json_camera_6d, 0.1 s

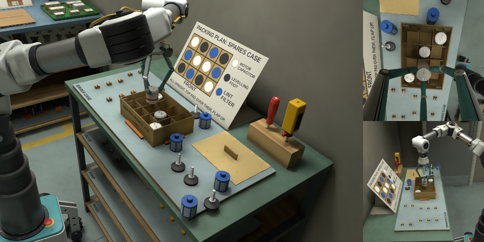R -102 -114 1223, -7 82 57, -98 4 -18, 38, tips 0 -25 199, 22 13 199, -23 13 199. Base. Camera 764, 7 -82 -57
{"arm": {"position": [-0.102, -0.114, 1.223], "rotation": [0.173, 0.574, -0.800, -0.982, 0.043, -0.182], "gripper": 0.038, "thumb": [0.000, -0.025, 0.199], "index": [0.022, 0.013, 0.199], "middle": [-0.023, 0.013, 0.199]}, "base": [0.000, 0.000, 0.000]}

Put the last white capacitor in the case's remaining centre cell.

{"arm": {"position": [-0.102, -0.111, 1.226], "rotation": [0.173, 0.575, -0.800, -0.982, 0.043, -0.182], "gripper": 0.024, "thumb": [0.000, -0.014, 0.196], "index": [0.008, 0.005, 0.195], "middle": [-0.008, 0.004, 0.195]}, "base": [0.000, 0.000, 0.000]}
